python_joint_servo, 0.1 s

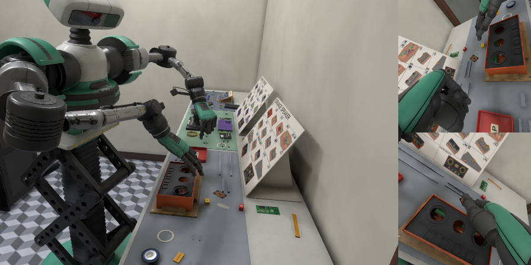R joints 88 43 -100 127 48 -67 81, 393 -23 904, -14 9 -99, 96 25 -12, 17, tips 57 100 78, 22 128 112, 4 134 117, -17 137 104, -42 114 93. L joints 100 83 -109 130 74 -43 12, 406 208 930, 0 0 -100, -76 65 0, 0, tips 21 -44 80, 17 -48 125, 6 -44 74, -10 -40 66, -22 -38 60. Torso joints 277. Base. Camera 704 -752 1347, -28 88 -37, 94 33 5
right.servo_j([1.542, 0.753, -1.751, 2.211, 0.838, -1.172, 1.418])
right.gripper.move(0.017)
right.move_thumb(0.057, 0.100, 0.078)
right.move_index(0.022, 0.128, 0.112)
right.move_middle(0.004, 0.134, 0.117)
right.move_ring(-0.017, 0.137, 0.104)
right.move_little(-0.042, 0.114, 0.093)
left.servo_j([1.750, 1.444, -1.906, 2.277, 1.288, -0.745, 0.210])
left.gripper.move(0.000)
left.move_thumb(0.021, -0.044, 0.080)
left.move_index(0.017, -0.048, 0.125)
left.move_middle(0.006, -0.044, 0.074)
left.move_ring(-0.010, -0.040, 0.066)
left.move_little(-0.022, -0.038, 0.060)
torso.move(0.277)
base.move(0.000, 0.000, 0.000)

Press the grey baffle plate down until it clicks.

right.gripper.move(0.000)
right.move_thumb(0.036, 0.059, 0.087)
right.move_index(0.017, 0.050, 0.126)
right.move_middle(0.006, 0.045, 0.084)
right.move_ring(-0.010, 0.041, 0.085)
right.move_little(-0.025, 0.044, 0.086)
left.move_index(0.017, -0.048, 0.124)
left.move_ring(-0.010, -0.040, 0.067)
left.move_little(-0.022, -0.039, 0.060)
